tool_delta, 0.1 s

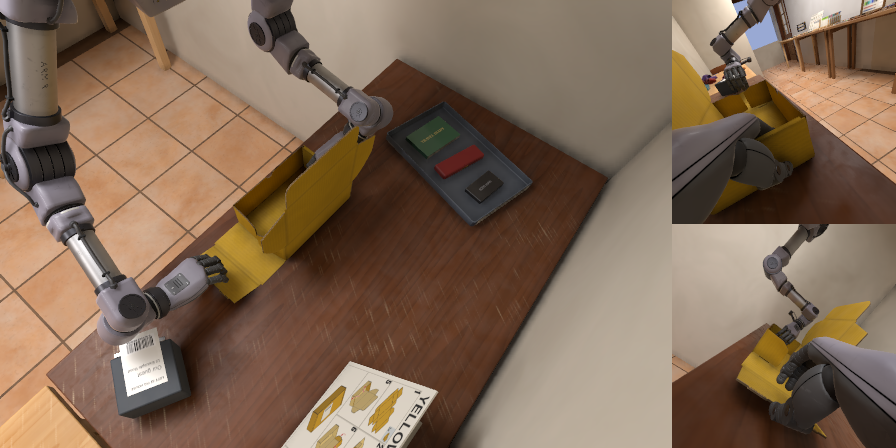R -251 928 375, 32 88 35, 59 -48 65, 25, tips 16 29 124, 22 70 125, 5 69 125, -13 70 121, -33 70 109. L 0 947 703, -23 96 16, 70 5 71, 4, tips 18 -51 122, 23 -71 125, 5 -70 124, -13 -68 122, -33 -69 109. Base. Camera 1769, 4 87 48, 100 -5 0

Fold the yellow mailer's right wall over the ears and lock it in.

R515495513501500500505t499495501i500500500m500500501r500501500l500500500 L501500507500502499496t500485492i499508499m500503499r500502499l500500500 B500500500
